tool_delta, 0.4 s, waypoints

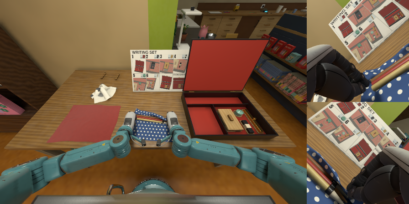R 90 525 323, -1 87 49, -1 -49 87, 0, tips 13 40 125, 21 46 124, 7 50 126. L -113 523 322, -1 87 50, 1 50 -87, 0, tips 14 -48 122, 23 -51 126, 4 -49 125. Base. Head 0 49. Camera 1363, 0 75 66, 100 0 0

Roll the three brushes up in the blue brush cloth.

R500491498496500500500t505527487i498484492m498490494 L500509499504500500501t500503500i500499500m499499501 B500500500
